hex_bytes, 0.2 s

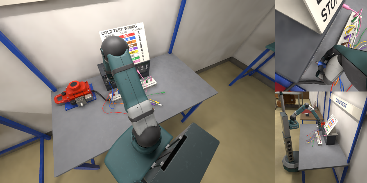R -250 726 615, -66 75 -1, 71 63 32, 1, tips 16 36 105, 19 57 107, 7 45 62. Base. Head -46 54. Camera 849, 0 81 59, 100 0 0

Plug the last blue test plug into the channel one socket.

83481D81A80587A86CFFF800800800800800800800800800800800800800800
